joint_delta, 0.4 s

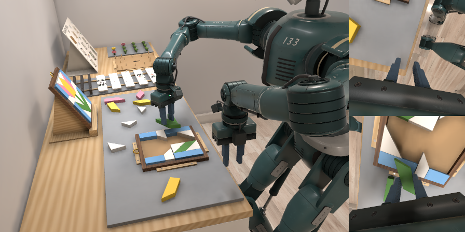R joints 88 47 -101 108 -95 79 -62, 436 -195 72, 1 -1 -100, 83 55 0, 28. L joints 103 43 -114 133 -94 73 1, 312 141 95, 1 0 -100, -100 -3 -1, 30. Torso joints 373. Base. Camera 604 845 645, -16 -87 -47, -98 21 -6

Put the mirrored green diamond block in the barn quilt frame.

R485421501542481502509473
